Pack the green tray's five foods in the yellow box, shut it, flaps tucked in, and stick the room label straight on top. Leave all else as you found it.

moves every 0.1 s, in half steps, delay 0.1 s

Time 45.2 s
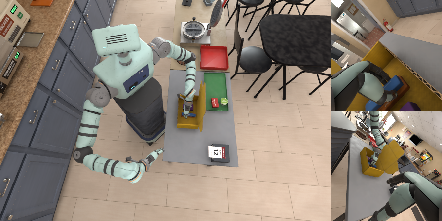C568 R478731273514598511577482562080t513490603i518589604m503590605e387699274 L530782356500600501510499600020t513478604i517446605m503445606e539733452

Lm500499500
Lt500501500i500498500m500498500
Lt500502500i500497500m500497500
Lt500506500i500494500m500493500
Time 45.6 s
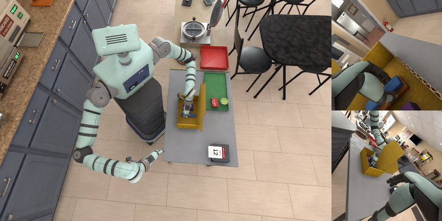C568 R478731273514598511576482562080t513490603i518589604m503590605e387699274 L530782356500600501510499600024t513480605i517444606m503443606e539733452

Lt500511500i500489500m500489500
Lt500515500i500485500m500485500
Lt500517500i500482500m500484499
Lt500518499i500482499m500483499
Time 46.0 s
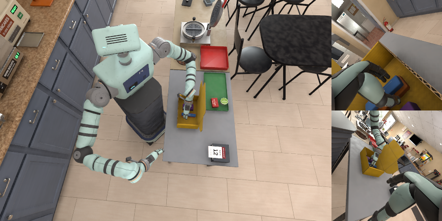C568 R478731273514598511576482562080t513490603i518589604m503590605e387699274 L530782356500600501510499600049t512492605i517430606m503430606e539733452

Lt500514499i500489500m500486499
Lt500510499i500492500
Lt500506499
Lt500504498
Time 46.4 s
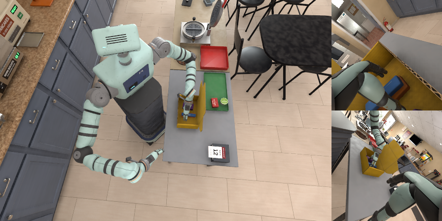C568 R478731273514598511576482562080t513490603i518589604m503590605e387699274 L530782356500600501510499600081t513508604i517414605m503413605e539733452

Lt500503499i500499500
hold
hold
L499492502t500499500
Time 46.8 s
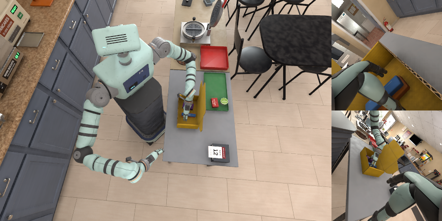C568 R478731273514598511576482562080t513490603i518589604m503590605e387699274 L530782356500600501510499600081t513510603i517414605m503413605e539733452

L499472502t500498501
L500448504
L504422520497500503500
L511404538493498506500
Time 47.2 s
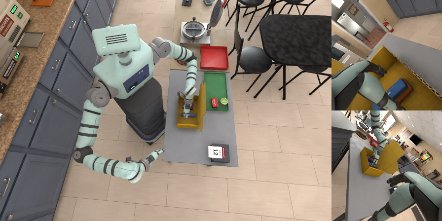C568 R478731273514598511576482562080t513490603i518589604m503590605e387699274 L530774357500600500510500600081t513509604i518413605m503413605e541730452

L519404564491496509500e518422575
L524410586488496512500e501402602
L527414599483494512500e484376616
L525420602484494510500e467356615
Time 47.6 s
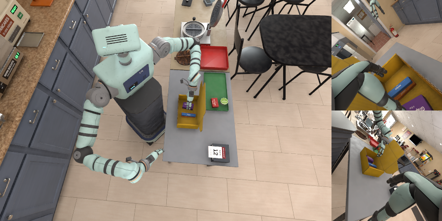C568 R478731273514598511576482562080t513490603i518589604m503590605e387699274 L534754372493599492506509599081t513508604i518413605m503413605e545713468

L524426595483492508500e446370598
L526432587485492504500e420434586
L535432587485488500500e395498584
L547432594483480494500e378536573
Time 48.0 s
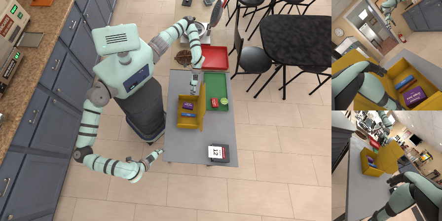C568 R478731273514598511576482562080t513490603i518589604m503590605e387699274 L540738391489597479500521598081t513508604i518413605m503413605e533689491

L570446581485470489500e403540548
L595468557491460482500e450524518
L609500522499458482500
L615526489507460485500
